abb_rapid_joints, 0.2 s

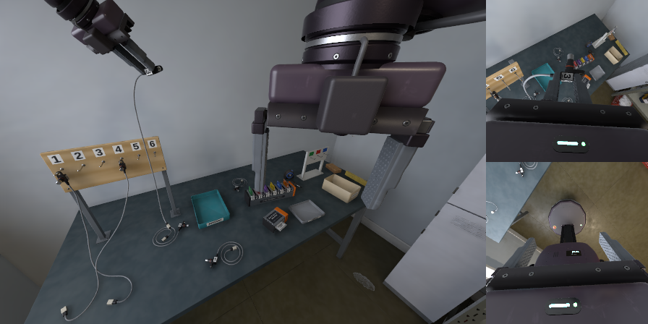R joints 171 9 -138 89 85 103 -54, 306 -15 586, -1 -1 -100, 0 -100 1, 110. L joints 165 39 -131 53 -84 41 -75, 553 394 717, 72 -19 -67, -5 -97 22, 23. Torso joints 762. Base. Camera 141 26 700, 85 21 -48, 25 -97 0
T_ROB_R: MoveAbsJ [171.1,9.5,-137.8,88.8,84.9,103.0,-53.7], vmax, fine, tool0;
T_ROB_R: g_MoveTo 110.0;
T_ROB_L: MoveAbsJ [164.6,38.6,-130.8,52.5,-83.7,41.0,-74.6], vmax, fine, tool0;
T_ROB_L: g_MoveTo 22.6;
Set_torso [761.9];
Set_base [0.0,0.0,0.0];

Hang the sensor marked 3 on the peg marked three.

T_ROB_R: MoveAbsJ [171.0,9.5,-138.0,88.8,85.2,103.0,-53.7], vmax, fine, tool0;
T_ROB_L: MoveAbsJ [164.4,38.4,-130.8,52.4,-83.6,41.1,-74.5], vmax, fine, tool0;
T_ROB_L: g_MoveTo 0.0;
Set_base [-44.9,22.9,0.9];
